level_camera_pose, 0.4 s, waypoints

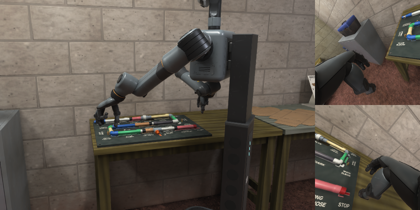R 275 399 1621, -7 97 23, -4 -23 97, 60, tips 16 9 124, 27 85 124, 6 85 124, -13 40 67. L -222 358 1166, 0 100 -1, 94 0 -34, 56, tips 16 -11 123, 27 -83 124, 6 -83 124, -13 -40 67. Base. Camera 543, 0 23 97, 100 0 0
R569600655493597523496477597060t500500500i500500500m500500500r500500500 L444590542500600499594500466056t500500500i500500500m500500500r500500500 B500500500

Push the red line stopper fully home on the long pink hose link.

R559619656493597523496477597041t501515499i500491500m500492500r500500498
